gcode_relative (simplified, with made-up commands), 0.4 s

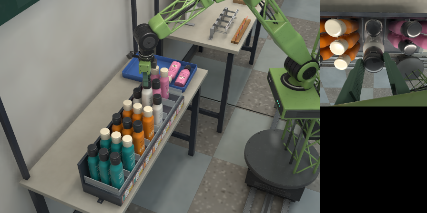R 876 271 312, 1 0 -100, -16 -99 0, 38. Base. Camera 822 1620 1374, 0 -74 -67, -100 0 0

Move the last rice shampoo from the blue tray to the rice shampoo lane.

G91 G1 X-0.1 Y0.1 Z-67.3 A0.0 B0.0 C0.0 S30.1
